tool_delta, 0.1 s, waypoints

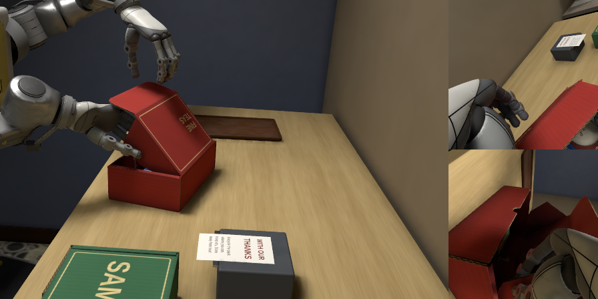R -156 361 931, 83 49 -27, 35 -6 94, 0, tips 18 46 132, 24 59 134, 7 60 134, -11 59 131. L -157 230 1076, 3 100 0, -88 2 47, 59, tips 13 -14 134, 25 -90 136, 6 -88 136, -11 -89 131. Base. Camera 473, 2 35 94, 100 -6 0

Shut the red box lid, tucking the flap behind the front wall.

R502499503501501500500t500499500i500501500m500501500r500501500 L532499521501501485520t499511500i500490500m500490500r500490500 B500500500
